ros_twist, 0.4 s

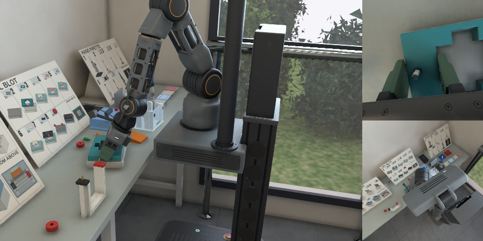R 321 271 50, 47 17 -87, 33 -94 0, 46. Base. Camera -199 1250 605, 24 -90 -37, -96 -27 4

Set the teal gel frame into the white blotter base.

twist: {linear: {x: 0.002, y: -0.001, z: 0.000}, angular: {x: 0.00, y: 0.00, z: 0.00}}
gripper: {position: 0.060}
cmd_vel: {linear: {x: 0.000, y: 0.000}, angular: {z: 0.000}}
